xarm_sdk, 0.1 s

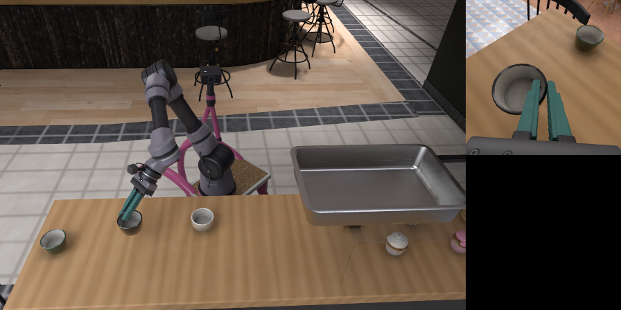R 312 -608 102, -3 -75 -66, -100 8 -5, 10. Camera 1077 -945 973, -52 58 -63, 74 67 1
arm.set_servo_cartesian([311.8, -607.8, 102.3, -176.0, -48.3, -97.5])
arm.set_gripper_position(105)

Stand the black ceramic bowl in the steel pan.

arm.set_servo_cartesian([344.4, -576.6, 139.1, -176.0, -48.3, -92.9])
arm.set_gripper_position(0)
